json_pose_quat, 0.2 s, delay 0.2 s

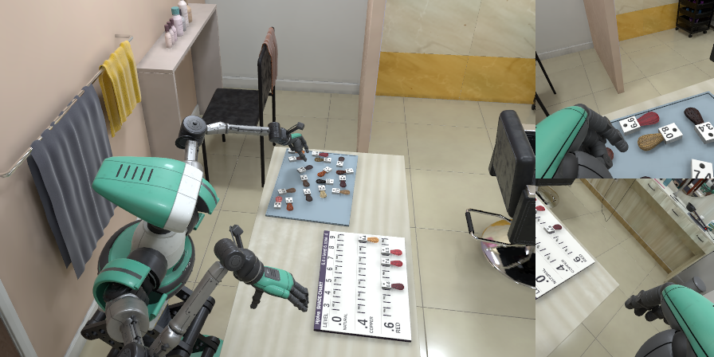R 502 -206 1171, 1 1 -100, 92 38 1, 96, tips 15 -12 123, 21 106 124, 4 106 125, -13 107 122, -28 104 102. L 342 787 911, 50 3 -86, 8 -100 1, 29, tips 15 -17 124, 15 -77 126, 6 -44 74, -10 -40 66, -21 -39 60. Base. Camera 735 -1010 2191, -24 76 -61, 96 28 -2
{"right": {"position": [0.502, -0.206, 1.171], "rotation": [0.001, 0.556, 0.831, 0.007], "gripper": 0.096, "thumb": [0.015, -0.012, 0.123], "index": [0.021, 0.106, 0.124], "middle": [0.004, 0.106, 0.125], "ring": [-0.013, 0.107, 0.122], "little": [-0.028, 0.104, 0.102]}, "left": {"position": [0.342, 0.787, 0.911], "rotation": [0.005, -0.964, -0.039, -0.262], "gripper": 0.029, "thumb": [0.015, -0.017, 0.124], "index": [0.015, -0.077, 0.126], "middle": [0.006, -0.044, 0.074], "ring": [-0.010, -0.040, 0.066], "little": [-0.021, -0.039, 0.060]}, "base": [0.000, 0.000, 0.000]}

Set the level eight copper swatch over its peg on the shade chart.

{"left": {"position": [0.282, 0.853, 0.902], "rotation": [0.006, -0.965, -0.039, -0.259], "ring": [-0.010, -0.041, 0.066], "little": [-0.021, -0.039, 0.059]}}
